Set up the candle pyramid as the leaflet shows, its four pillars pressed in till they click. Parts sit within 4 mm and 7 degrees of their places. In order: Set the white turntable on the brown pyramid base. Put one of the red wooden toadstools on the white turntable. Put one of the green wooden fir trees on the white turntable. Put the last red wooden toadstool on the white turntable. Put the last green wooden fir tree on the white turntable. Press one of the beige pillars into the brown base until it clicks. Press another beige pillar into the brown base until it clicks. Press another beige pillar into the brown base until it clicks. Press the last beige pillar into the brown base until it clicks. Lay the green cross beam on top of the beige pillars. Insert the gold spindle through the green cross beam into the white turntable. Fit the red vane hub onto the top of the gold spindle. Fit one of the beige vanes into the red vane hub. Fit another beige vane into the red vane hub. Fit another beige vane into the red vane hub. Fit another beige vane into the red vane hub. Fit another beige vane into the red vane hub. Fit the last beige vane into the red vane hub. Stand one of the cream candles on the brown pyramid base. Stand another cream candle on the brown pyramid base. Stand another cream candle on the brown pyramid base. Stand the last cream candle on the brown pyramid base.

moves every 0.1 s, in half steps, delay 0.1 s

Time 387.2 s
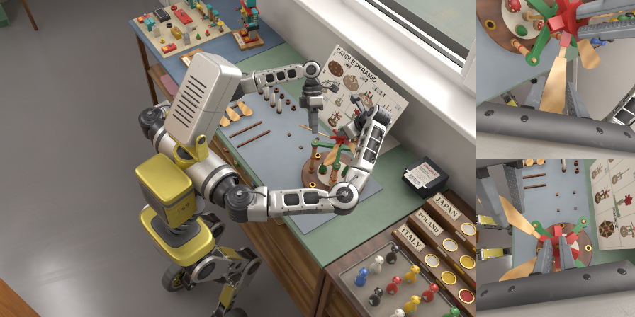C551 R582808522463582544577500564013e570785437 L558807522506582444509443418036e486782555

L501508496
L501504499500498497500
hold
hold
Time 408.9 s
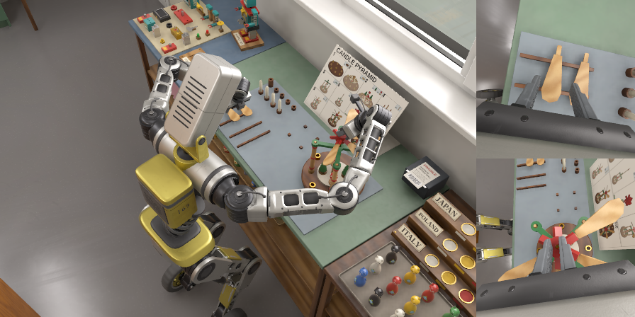C551 R582808522463582544577500564013e569785437 L482863609478590537586499551052e426792594

L495520509e503502500
L501510501e503502500
Le500500500
hold
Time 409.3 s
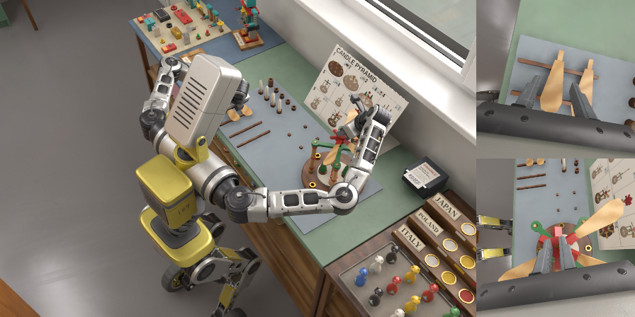C551 R582808522463582544577500564013e569786437 L481866611477590537585500553052e426793594

hold
L501510499500500500493
L501518499
L500526500
L500526500500502500500
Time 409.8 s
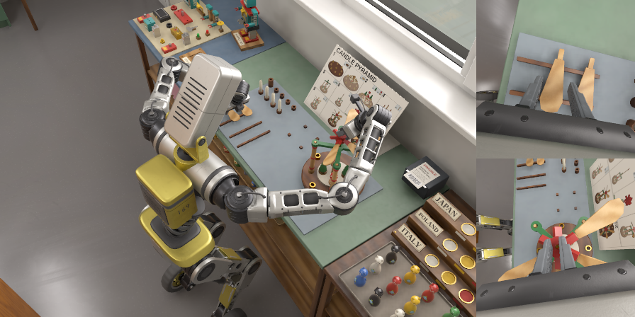C551 R582808522463582544577500564013e569785437 L481868611477590537585500553045e426794594

L501522501
L501514501
L500506500
hold
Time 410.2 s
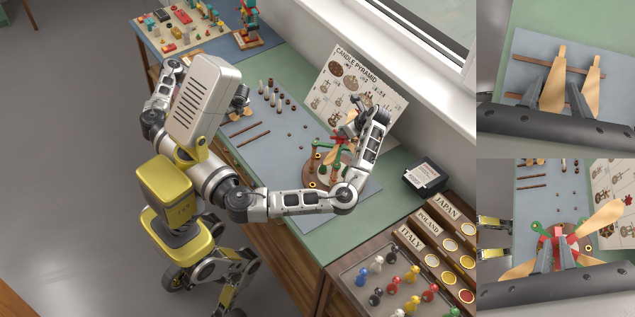C551 R582808522463582544577500564013e569785437 L481873611477590538585500552045e427796594

hold
hold
L500500500500500500481
hold
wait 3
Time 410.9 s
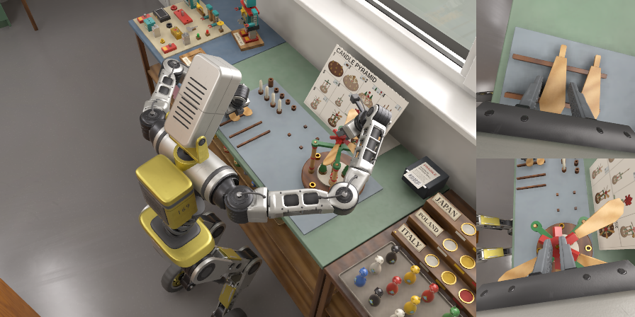C551 R582808522463582544577500564013e569785437 L481873611477590538585500552036e427796594

hold
L501498501
L501492501
L503484497
L506474494499502499500
